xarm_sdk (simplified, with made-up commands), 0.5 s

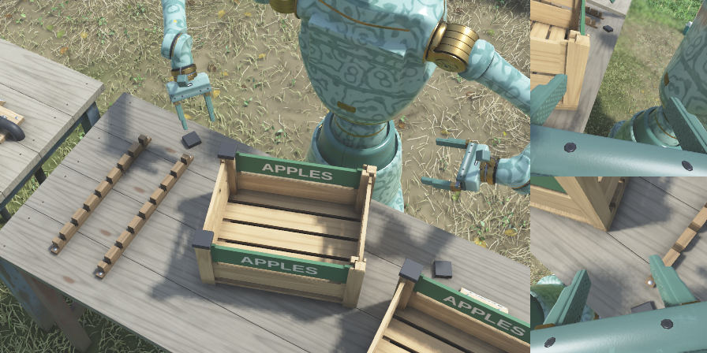R 470 -307 171, 38 46 -80, 76 -65 -2, 67. L 343 310 230, 4 -95 -31, -99 -8 11, 110. Base. Camera 1374 426 1553, -49 -29 -82, -48 88 -2
right.set_servo_cartesian([469.8, -306.5, 170.8, -178.7, -36.5, 48.6])
right.set_gripper_position(517)
left.set_servo_cartesian([342.7, 310.3, 230.0, 160.9, -70.9, -67.5])
left.set_gripper_position(850)
base.move(0.0, 0.0, 0.0)

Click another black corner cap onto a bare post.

right.set_servo_cartesian([431.3, -378.3, 96.8, -179.0, -39.1, 62.3])
left.set_servo_cartesian([342.9, 310.4, 229.9, 160.8, -70.9, -67.5])
base.move(-0.1, 0.0, 0.0)
